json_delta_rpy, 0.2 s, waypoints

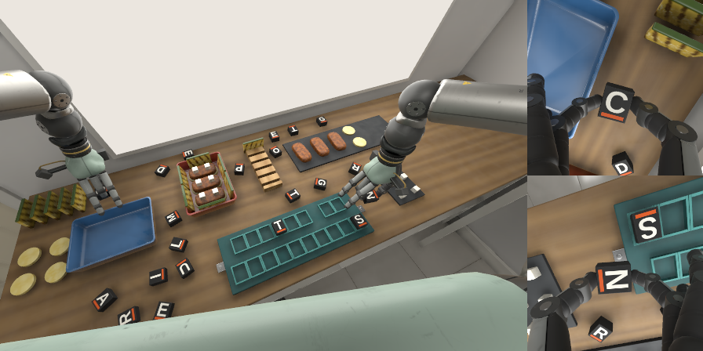R 415 -380 78, -14 -2 -99, -7 100 -1, 35, tips 0 -28 145, 23 87 141, 0 24 146, -23 84 143. L 529 434 94, -17 13 -98, 83 55 -7, 29, tips 0 25 144, 23 -86 142, 0 -22 146, -23 -86 142. Base. Camera 127 -9 639, 58 -8 -81, -13 -99 0

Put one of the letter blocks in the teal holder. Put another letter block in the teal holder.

{"right": {"position": {"x": -4.9, "y": 33.6, "z": 0.2}, "rotation": {"roll": 0.7, "pitch": -2.2, "yaw": -12.7}, "grip": 0.15, "thumb": {"thumb_x": 0.0, "thumb_y": 9.5, "thumb_z": -2.5}, "index": {"index_x": 0.0, "index_y": -5.2, "index_z": 3.3}, "middle": {"middle_x": 0.0, "middle_y": -14.0, "middle_z": -4.0}, "ring": {"ring_x": 0.0, "ring_y": -1.2, "ring_z": 0.0}}, "left": {"position": {"x": -36.3, "y": -54.6, "z": -1.1}, "rotation": {"roll": -1.5, "pitch": 0.1, "yaw": -13.0}, "grip": 0.11, "thumb": {"thumb_x": 0.0, "thumb_y": -15.6, "thumb_z": -5.1}, "index": {"index_x": 0.0, "index_y": -0.1, "index_z": -0.1}, "middle": {"middle_x": 0.0, "middle_y": 20.6, "middle_z": -7.5}, "ring": {"ring_x": 0.0, "ring_y": 2.4, "ring_z": 0.9}}, "base": {"forward": -0.1, "left": 0.0, "turn_left": 0.0}}
